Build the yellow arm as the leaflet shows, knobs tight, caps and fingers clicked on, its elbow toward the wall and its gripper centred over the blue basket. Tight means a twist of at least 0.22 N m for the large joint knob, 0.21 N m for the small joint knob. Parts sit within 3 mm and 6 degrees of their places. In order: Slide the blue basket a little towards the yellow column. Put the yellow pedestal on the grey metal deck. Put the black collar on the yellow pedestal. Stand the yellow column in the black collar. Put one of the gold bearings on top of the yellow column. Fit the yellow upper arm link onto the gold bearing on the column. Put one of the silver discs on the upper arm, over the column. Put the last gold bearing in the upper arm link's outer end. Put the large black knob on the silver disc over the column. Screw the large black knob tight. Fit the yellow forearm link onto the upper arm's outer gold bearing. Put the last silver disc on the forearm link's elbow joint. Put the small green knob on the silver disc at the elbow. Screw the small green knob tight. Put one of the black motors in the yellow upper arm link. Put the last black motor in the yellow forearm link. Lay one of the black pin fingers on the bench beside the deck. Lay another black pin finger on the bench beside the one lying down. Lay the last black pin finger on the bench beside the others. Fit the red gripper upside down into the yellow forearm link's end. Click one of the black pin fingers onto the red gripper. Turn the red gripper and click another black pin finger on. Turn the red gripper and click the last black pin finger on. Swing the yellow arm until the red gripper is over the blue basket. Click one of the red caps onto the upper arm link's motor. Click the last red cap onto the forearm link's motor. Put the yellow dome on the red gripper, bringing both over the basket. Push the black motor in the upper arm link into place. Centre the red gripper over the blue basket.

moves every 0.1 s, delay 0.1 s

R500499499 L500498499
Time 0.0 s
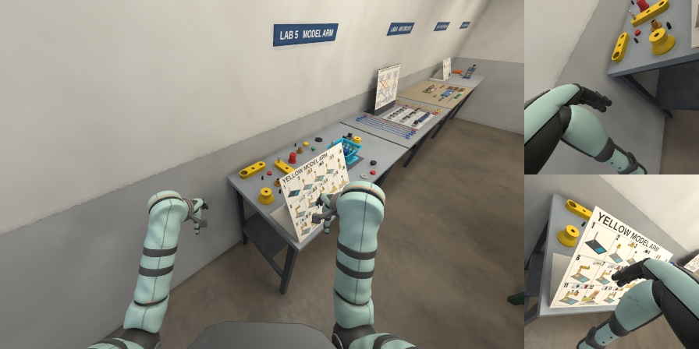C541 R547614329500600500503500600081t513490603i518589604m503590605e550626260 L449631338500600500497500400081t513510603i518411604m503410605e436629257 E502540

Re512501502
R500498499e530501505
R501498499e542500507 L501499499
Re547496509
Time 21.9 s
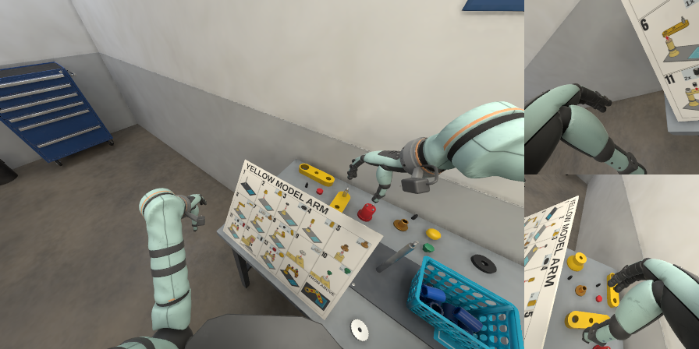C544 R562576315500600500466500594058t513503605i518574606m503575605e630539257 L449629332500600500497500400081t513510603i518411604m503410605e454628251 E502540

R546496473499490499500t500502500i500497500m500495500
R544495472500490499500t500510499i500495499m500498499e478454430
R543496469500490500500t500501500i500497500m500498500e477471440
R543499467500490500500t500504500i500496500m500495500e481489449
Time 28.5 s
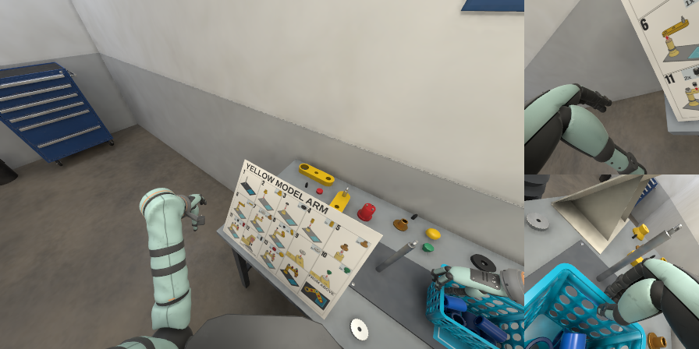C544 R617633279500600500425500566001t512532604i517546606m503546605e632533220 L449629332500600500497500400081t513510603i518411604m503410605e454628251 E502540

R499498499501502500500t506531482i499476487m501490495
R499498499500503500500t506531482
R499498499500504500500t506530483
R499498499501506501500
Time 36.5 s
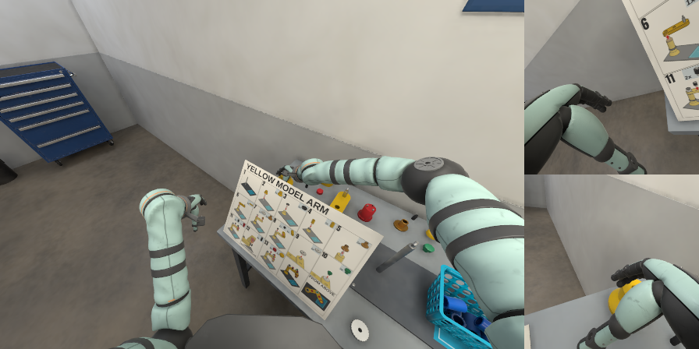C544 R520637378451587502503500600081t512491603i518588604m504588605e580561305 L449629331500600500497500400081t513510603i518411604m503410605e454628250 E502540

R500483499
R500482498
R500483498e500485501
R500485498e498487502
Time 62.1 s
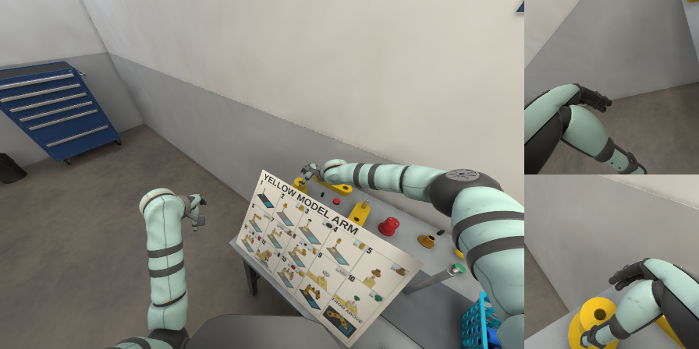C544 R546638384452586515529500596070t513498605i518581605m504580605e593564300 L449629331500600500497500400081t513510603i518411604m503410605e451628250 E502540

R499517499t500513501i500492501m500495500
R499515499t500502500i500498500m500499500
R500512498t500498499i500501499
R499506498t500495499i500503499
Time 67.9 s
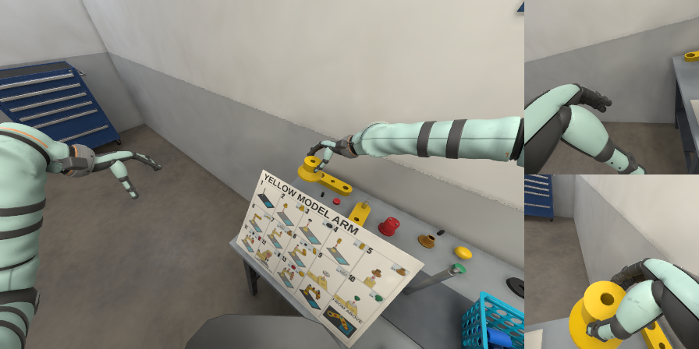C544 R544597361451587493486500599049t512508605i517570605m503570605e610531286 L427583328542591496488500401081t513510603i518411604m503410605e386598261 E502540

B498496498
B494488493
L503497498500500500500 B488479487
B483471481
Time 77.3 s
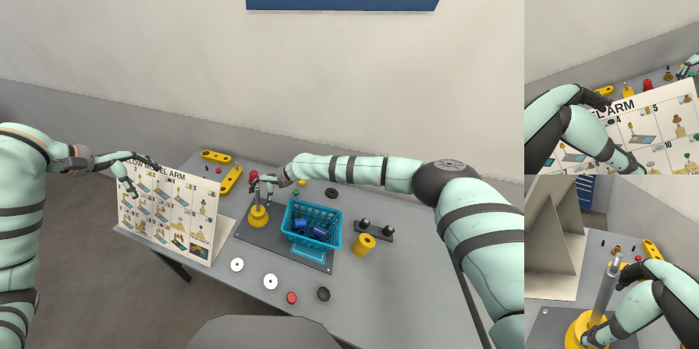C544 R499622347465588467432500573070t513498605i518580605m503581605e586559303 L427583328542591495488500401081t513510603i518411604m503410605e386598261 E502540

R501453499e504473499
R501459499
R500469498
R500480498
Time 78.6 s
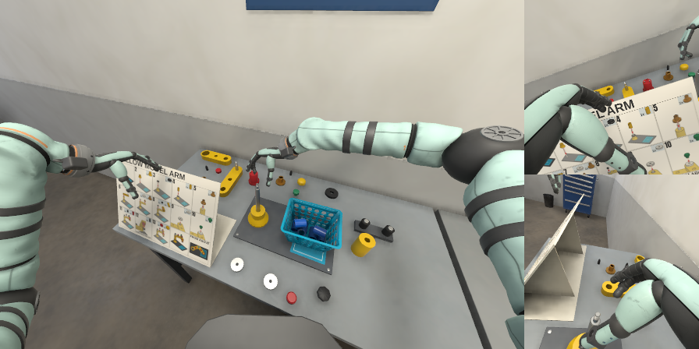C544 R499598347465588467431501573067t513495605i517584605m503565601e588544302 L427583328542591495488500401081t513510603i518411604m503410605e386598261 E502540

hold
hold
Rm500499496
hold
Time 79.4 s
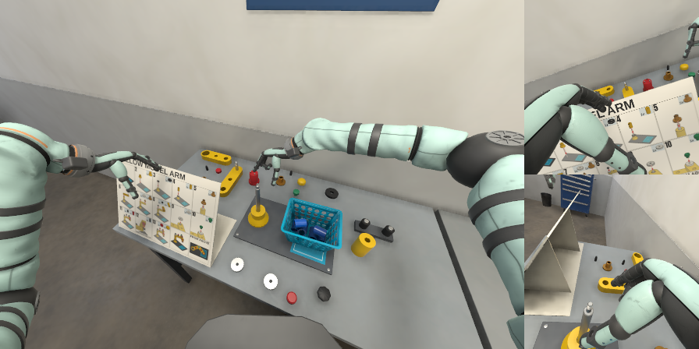C544 R505600350465588467433501574049t513497604i513580606m505537563e591546302 L427583328542591495488500401081t513510603i518411604m503410605e387598261 E502540

R545518516501513500500t500501500i500504499e522506489
R546519517501516500500t500504500i500504499e520503489
R545518517500517500500t500515500i500493501m500500498e518503489
R544519515500518500500t501527498i501477500m500500497e515504491
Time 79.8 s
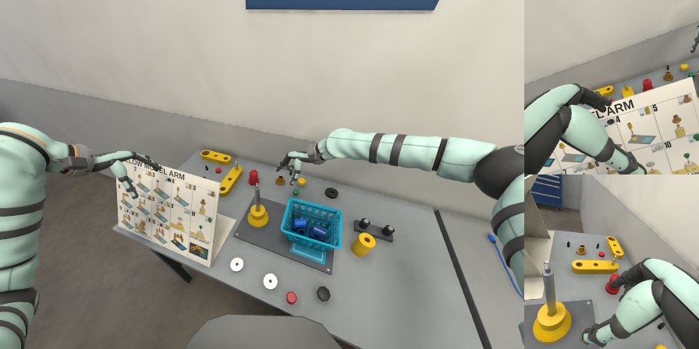C544 R524608358459588476450500587042t513502605i513577607m505537562e600548297 L427583328542591495488500401081t513510603i518411604m503410605e386598261 E502540

R543519514500518500500t500493499i500505498m500500501e513501491
R542518514500518499500m500500502
R542517514501518499500
R542517513501518499500
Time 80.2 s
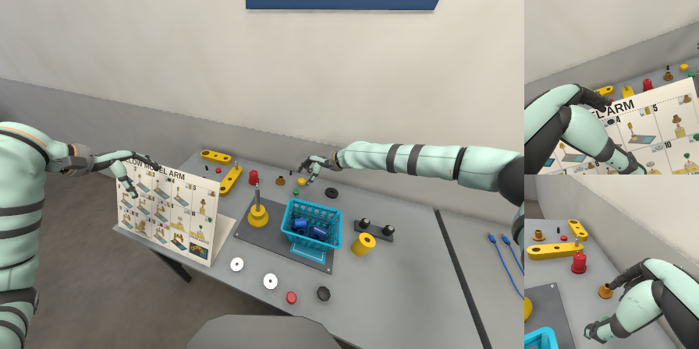C544 R543617365454588488476501597042t513502605i513577606m505537562e606549292 L427582328542591495488500401081t513510603i518411604m503410605e386598261 E502540

R542518513500518499500
R543519513500519500500
R544520513501518500500
R543522513501517499500
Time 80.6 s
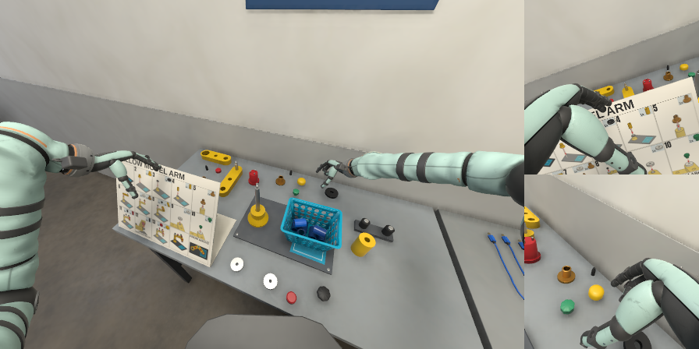C544 R559625371452588500500501600048t513498604i513580605m505537562e608548291 L427582328542591495488500401081t513510603i518411604m503410605e386598262 E502540

R541527512500516499500
R538531512500514499500
R530531509500510499500
R517527505501506499500
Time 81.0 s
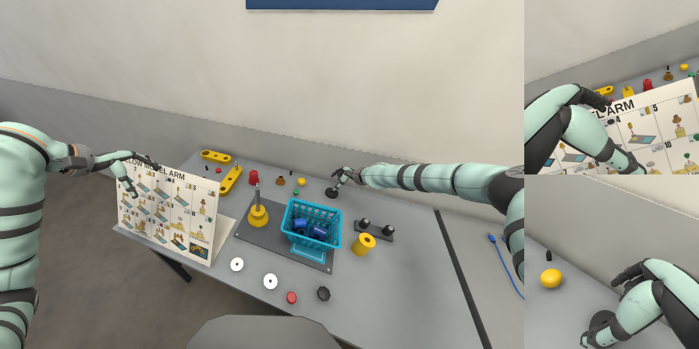C544 R579638377454588511525501597048t513498604i513580605m505537562e607555292 L427582328542591495488500401081t513510603i518411604m503410605e386598261 E502540

R509519502
R503508501500501500500
hold
hold
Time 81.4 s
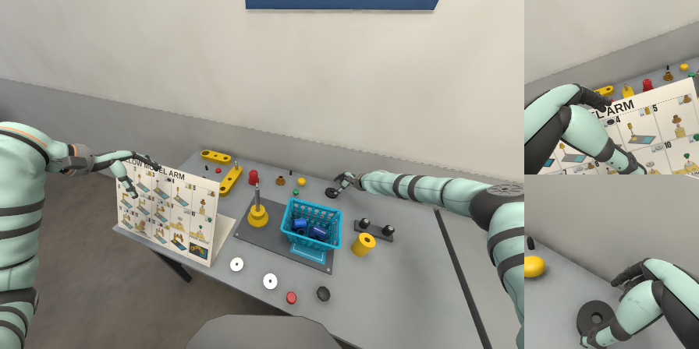C544 R583646379455588513529501596048t513498604i513580605m505537562e607565291 L427582328542591495488500401081t513510603i518411604m503410605e386598261 E502540

hold
hold
hold
R498498498
hold
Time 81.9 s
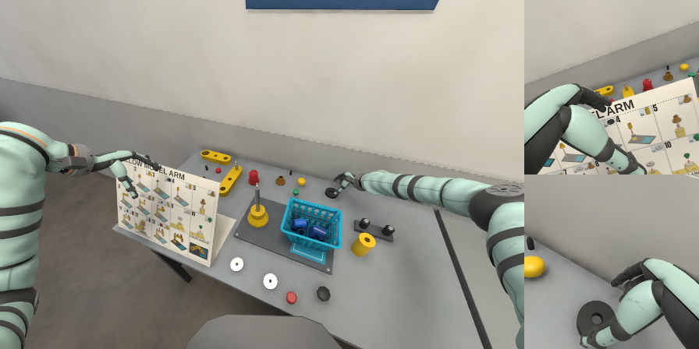C544 R583646379455588513529500596048t513498604i513580605m505537562e606565291 L427582328542591495488500401081t513510603i518411604m503410605e386598261 E502540

hold
hold
R499506499
R499514499501500500500t500502500
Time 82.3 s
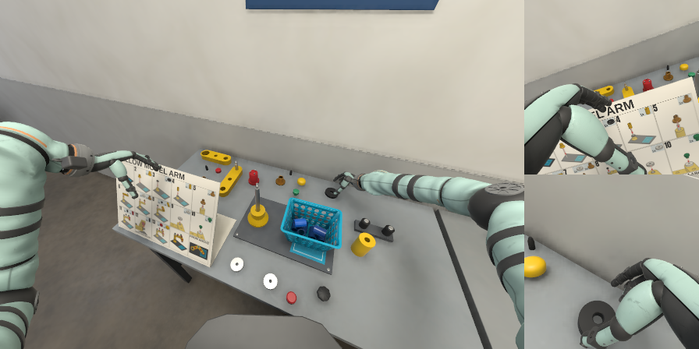C544 R582646379455588513529500596048t513498604i513580605m505537562e606565291 L427582328542591495488500401081t513510603i518411604m503410605e386598262 E502540

R500517499t500506501i500496501
R500517499t500502500i500499500
R500515499
R500511499
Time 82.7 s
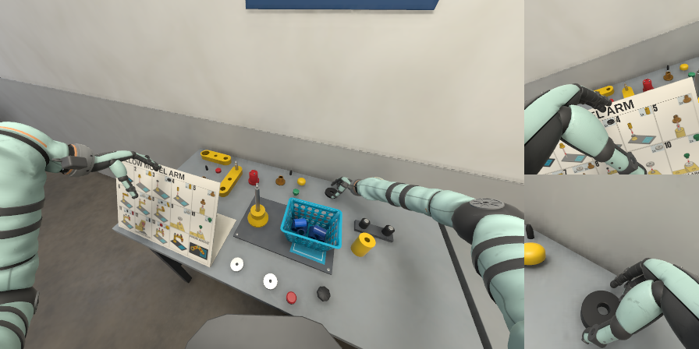C544 R582653379455588514529500596044t513501605i513578606m505537562e605574290 L427582328542591495488500401081t513510603i518411604m503410605e386598261 E502540

R500506498t500499500
hold
hold
Rt500504500i500498500
Rt500509500i500492500
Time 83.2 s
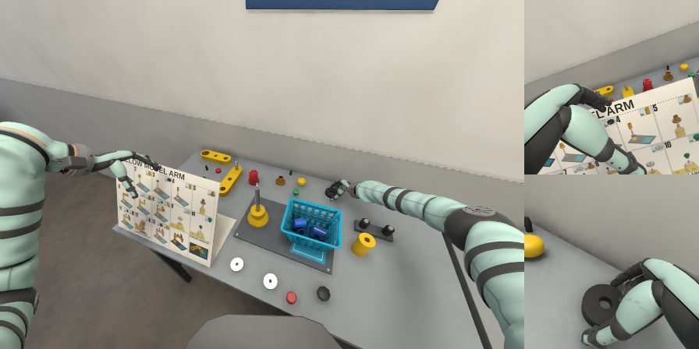C544 R582657379455588514529500596045t513500604i513579606m505537562e603579289 L427582328542591495488500401081t513510603i518411604m503410605e386598261 E502540

Rt500512500i500489500
Rt500502500i500499500
Rt500505500i500496500m500500499
R500498499t500509500i500491500m500500497
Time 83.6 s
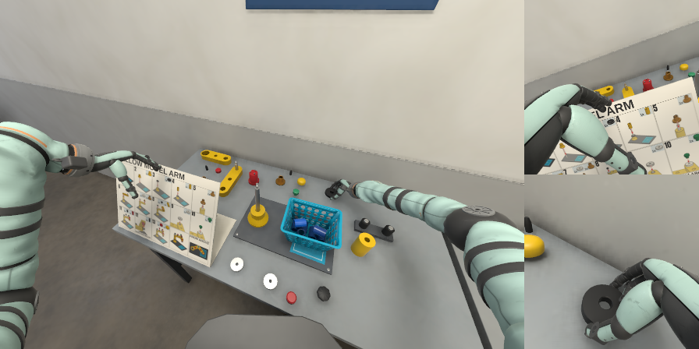C544 R582657379455588514529500596036t513506604i513574606m505537562e603578289 L427582328542591495488500401081t513510603i518411604m503410605e386598261 E502540

R500496499t500511500i500488500
R499486499t501513499i501487499m500500497
R498473499500499500500m500500497
R494462496500497500500e507456507
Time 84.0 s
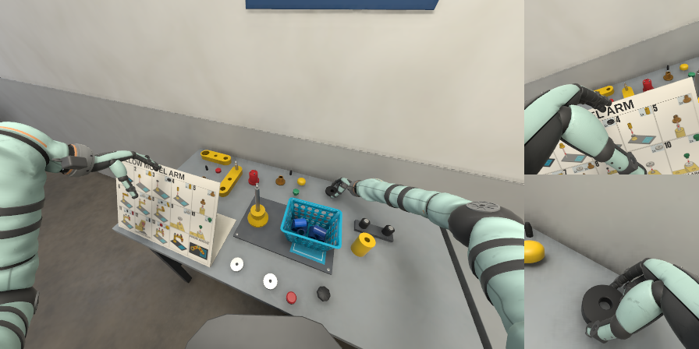C544 R582653379455588514529499596034t513508605i513572606m505537558e604576290 L427582328542591495488500401081t513510603i518411604m503410605e386598261 E502540

R489454494500495500500m500500497e506450506
R480453491499492499500e507458500
R471456488499488500500e508470496
R464461486500486500500t500512499m500500498e507479495
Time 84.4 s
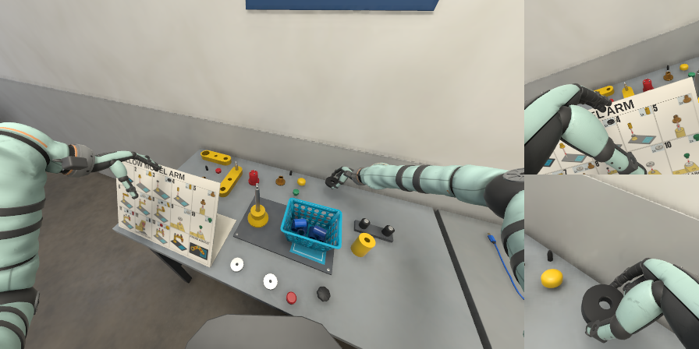C544 R576635377454588510519499598034t513508604i513572605m505537555e607556292 L427583328542591495488500401081t513510603i518411604m503410605e386598261 E502540

R459465485500484500500e505488496
R456468484499482500500e503493497
R455471483499482501500m500501499
R454472483500482501500
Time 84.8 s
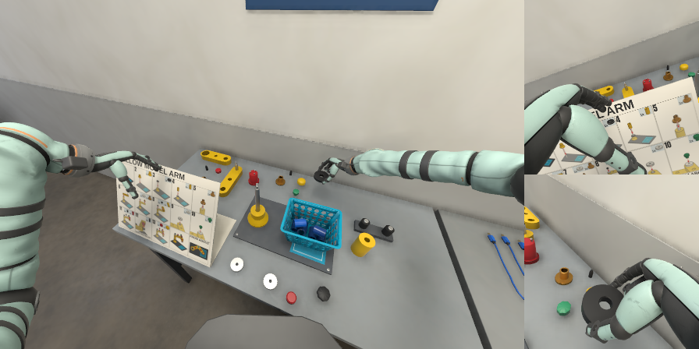C544 R558621371454589498496500600034t512508604i513572605m505537554e609548290 L427583328542591495488500401081t513510603i518411604m503410605e386598262 E502540

R454473483500481501500
R455474482500480501500
R455473482500481500500
R455473482500482500500e485496511
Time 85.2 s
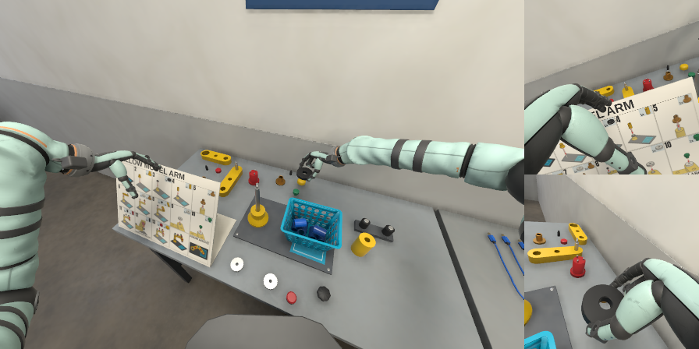C544 R538610363456588486468499595035t512508604i513572605m505538553e608547291 L427582328542591495488500401081t513510603i518411604m503410605e386598262 E502540

R455474482500482501500e483497512
R456474481500483501500e482498512
R456475481500484500500e479494512
R456476481500486500500
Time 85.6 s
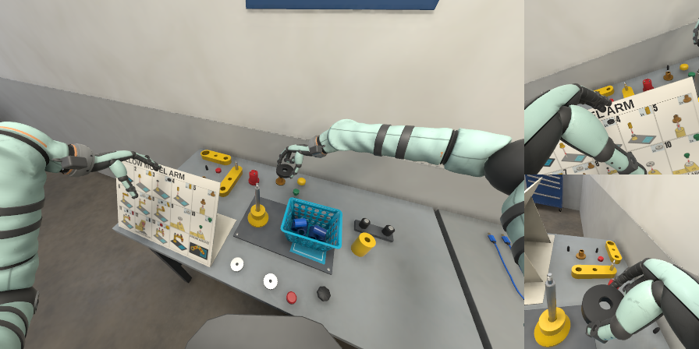C544 R519599355461589475444499583035t512508604i513572605m505538553e601545296 L427583328542591495488500401081t513510603i518411604m503410605e386598261 E502540

R456480480499488500500
R462493482500491501500
R471506486500495501500
R484516492
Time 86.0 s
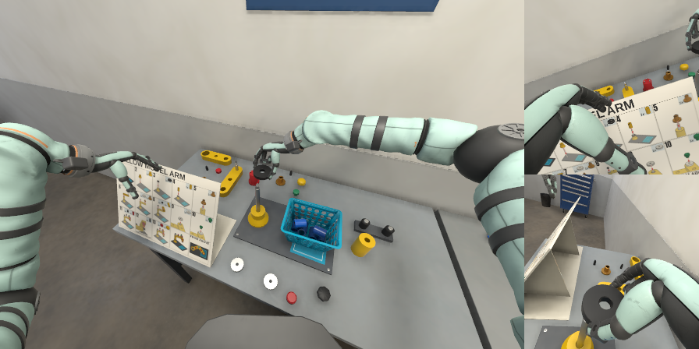C544 R501594348466588468432500573035t512508604i513572605m505538553e591543301 L427583328542591495488500401081t513510603i518411604m503410605e387598262 E502540

R496520497
R501513499
hold
Rt502512499
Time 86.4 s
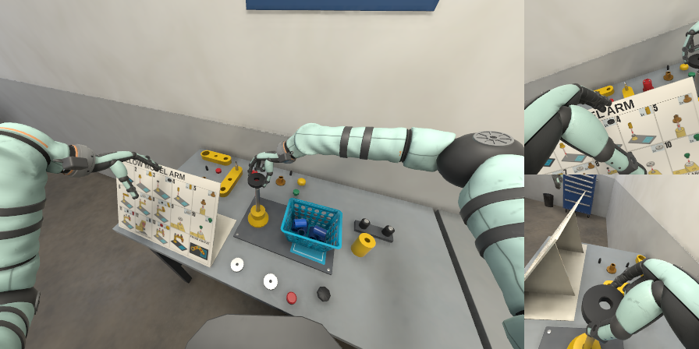C544 R498601347466588468431500573035t512508604i513572605m505538553e588547303 L427583328542591495488500401081t513510603i518411604m503410605e386598261 E502540

hold
hold
hold
R502498499
R503499499
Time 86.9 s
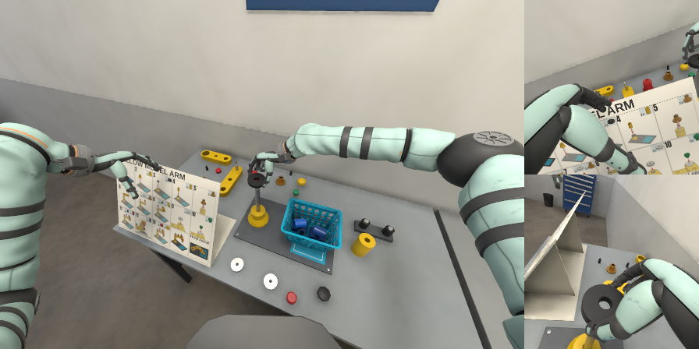C544 R498601347466588468431500573035t513508604i513572605m505538553e588547303 L427583328542591495488500401081t513510603i518411604m503410605e386598261 E502540

hold
hold
hold
R502505497
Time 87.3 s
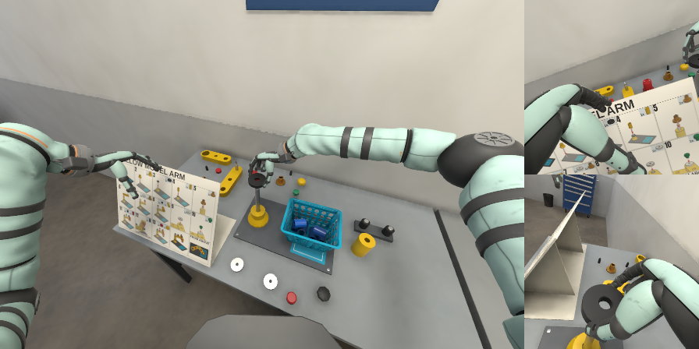C544 R498601347465588468431500573035t513508604i513572605m505538553e588547303 L427583328542591495488500401081t513510603i518411604m503410605e386598261 E502540

R502512496499500501500
R502515497
R501514499
R501514499e497509501
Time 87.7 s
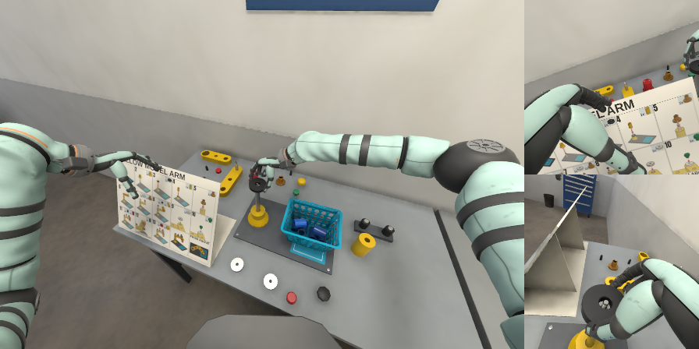C544 R499607346465588467431500573035t513508604i513572605m505538553e589550303 L427583328542591495488500401081t513510603i518411604m503410605e386598261 E502540

R501516498e497509501
R501526498e496517501
R502536498e494526501
R502539498e493530500
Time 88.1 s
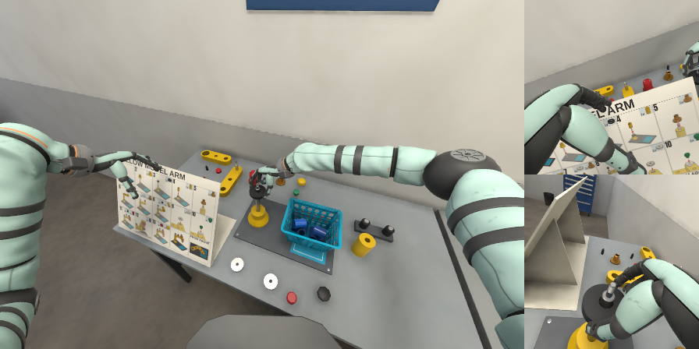C544 R499615346465588467431500573034t513508604i513573605m505538553e587555303 L427583328542591495488500401081t513510603i518411604m503410605e387598261 E502540

R501540498e492531498
R501538498t500511499e492530497
R501533498e492526497
R501523498
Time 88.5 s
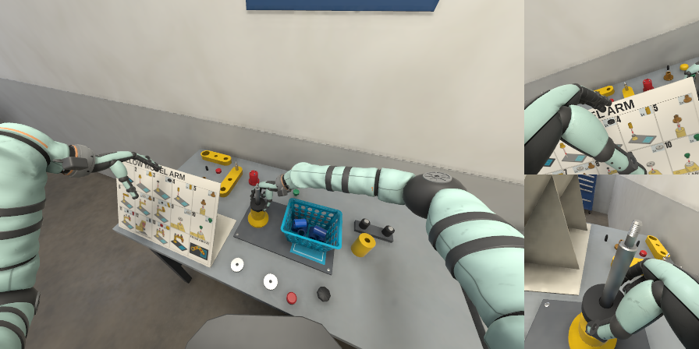C544 R498634346465587467431500572034t513509604i513573605m505538553e584568302 L427583328542591495488500401081t513510603i518411604m503410605e386598261 E502540

R502513499
R502505499
hold
hold
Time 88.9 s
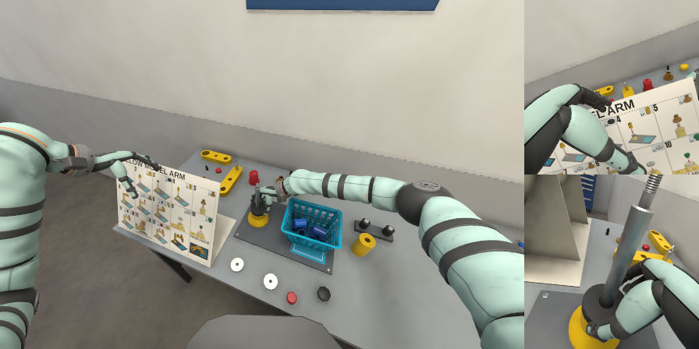C544 R499640346465587467431500573034t513509604i513573605m505538553e583574301 L427583328542591495488500401081t513510603i518411604m503410605e386598261 E502540

R501499498t500505500i500493500
Rt500499500i500499500
Ri500501500
Rt500498500i500501500
Rt500498500i500502500
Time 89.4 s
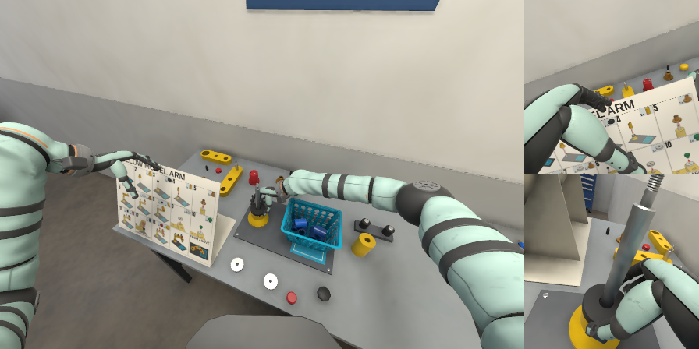C544 R499640346465588467431500573036t513508604i513574605m505538553e583574301 L427583328542591495488500401081t513510603i518411604m503410605e386598261 E502540

R501498499t500497500i500502500
Rt500494500i500504500m500499503
Rt500495500i500502500m500500505
Ri500500501m500500505
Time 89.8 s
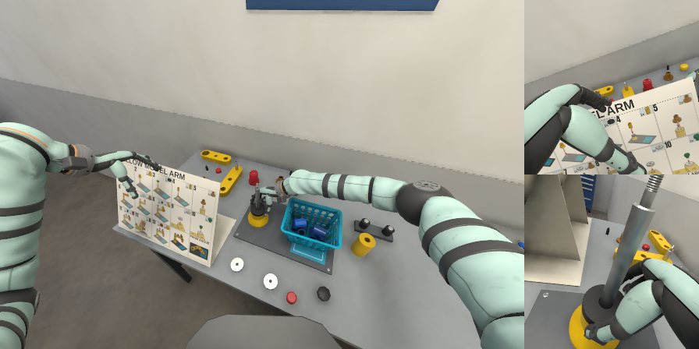C544 R499640346465588467431500573040t513505604i513577605m505538553e583574301 L427583328542591495488500401081t513510603i518411604m503410605e386598261 E502540

Ri500499500m500500505
R502493500t500497500i500502500m500499504
R504485501m500499503
R504474501m500500502
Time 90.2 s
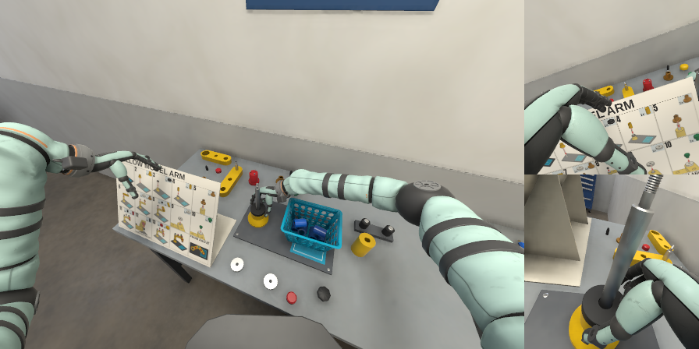C544 R499640346465588467431500573044t513501604i513578605m505537560e583573301 L427583328542591495488500401081t513510603i518411604m503410605e386598261 E502540

R502463501
R501455500
R501450499e507466502
R501448498e506465501
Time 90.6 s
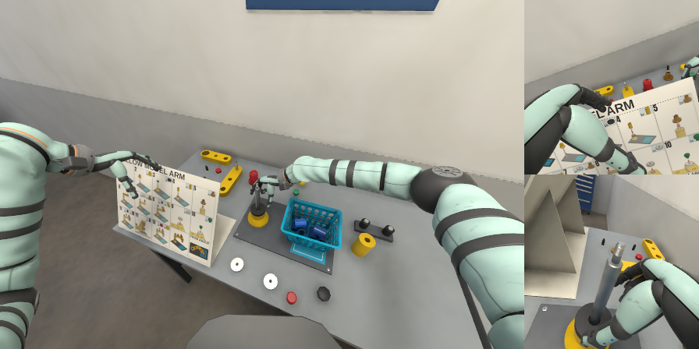C544 R500627347465588467431500573048t513498604i513581605m505537562e586563302 L427583328542591495488500401081t513510603i518411604m503410605e386598261 E502540

R501448499e504469500
R501455499e503475499
R501465499
R501477499
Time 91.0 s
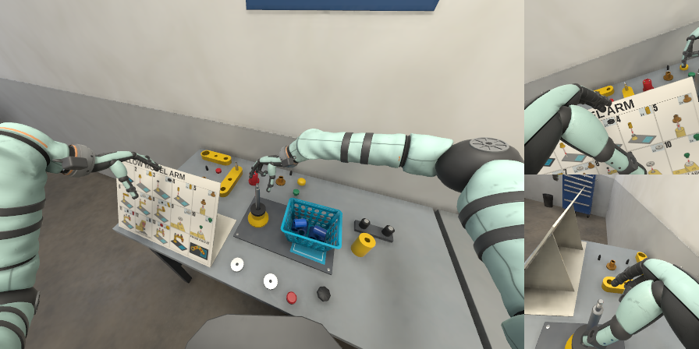C544 R500603347465588467431500573048t513498604i513581605m505537562e589548302 L427583328542591495488500401081t513510603i518411604m503410605e386598262 E502540

hold
hold
R501499498
hold
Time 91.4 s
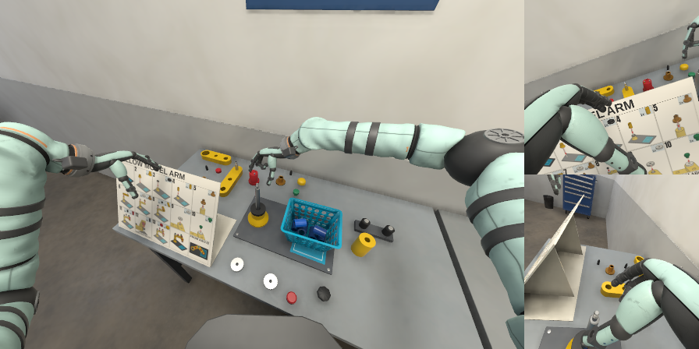C544 R500598347465588467431500573048t513498604i513581605m505537562e589545302 L427583328542591495488500401081t513510603i518411604m503410605e386598261 E502540

hold
Rm500500501
Rt500498500i502503500m500500510
Rt500495500i504506500m499512530
Rt500493499i506507499m499531539
Rt500494499i505505499m501549530
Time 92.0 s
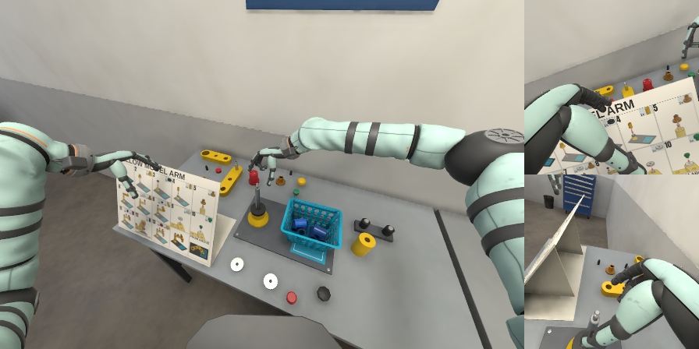C544 R500598347465588467431500573052t513496604i515584605m505537576e590545302 L427583328542591495488500401081t513510603i518411604m503410605e386598261 E502540

Rt500496499m501537513
Rm501523501
Rm501510499
hold
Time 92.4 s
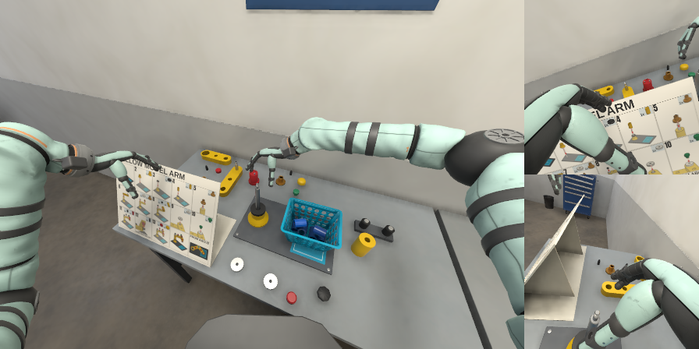C544 R500598347465588467431500573081t512490603i519589604m505582606e590545302 L427583328542591495488500401081t513510603i518411604m503410605e386598261 E502540

R508499498t500505501i500495501m500495500
R521501497500501500500t500510501i500489501m500495500
R535504496500502500500t500508501i500494501m500495500
R545507495500504500500t500505500i500496500m500495500
